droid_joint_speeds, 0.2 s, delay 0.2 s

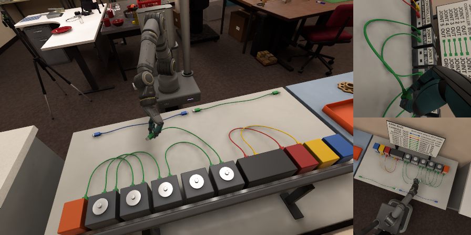R joints 29 9 9 108 35 22 -91, 539 -137 87, 28 -42 -86, 84 55 1, 6, tips 13 26 104, 13 51 106, 6 37 55. Torso joints 389. Base. Camera 971 -81 611, -68 8 -72, 21 97 -9

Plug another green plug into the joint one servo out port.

[0.00, -0.01, 0.00, 0.01, 0.00, 0.00, 0.00, 1.00, 0.000, 0.000, 0.000, 0.000, 0.000, 0.000, 0.000, 0.000, 0.000, 0.000, 0.168, 0.053, 0.00]
